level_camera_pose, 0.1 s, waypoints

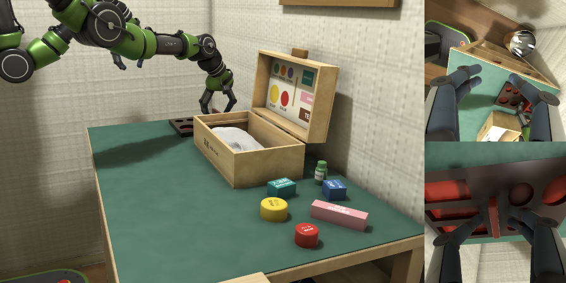R 15 355 1247, -6 98 16, -94 0 -34, 40, tips 0 -29 145, 12 28 147, -12 28 147. L -278 205 1339, 1 100 0, 80 0 60, 45, tips 0 32 145, 12 -31 146, -12 -31 146. Base. Camera 397, 0 34 94, 100 0 0
R504589562494598516406500466040t500500500i500500500m500500500 L430551585501600500580500560045t500500500i500500500m500500500 B500500500

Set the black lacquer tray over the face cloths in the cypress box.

R504589562494598516406500466033t500505500i500495500m500495500 L431551585501600500580500560045 B500499500
